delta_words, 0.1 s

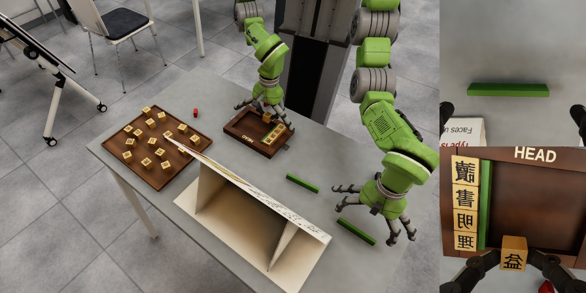R 110 713 707, -1 100 0, -85 -1 53, 126, tips 18 -100 131, 18 104 128, -18 19 148, -18 -19 148. L 332 720 332, 0 100 0, 73 0 -68, 126, tips 18 99 131, 18 -103 128, -18 -67 146, -18 68 147. Base. Camera 782, -5 77 64, 100 6 0

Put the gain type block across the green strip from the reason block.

R down 19t500500500i500500500m500493498r500507498 L right 0 tipaway 0t500500500i500500500m500500500r500500500 B500500500
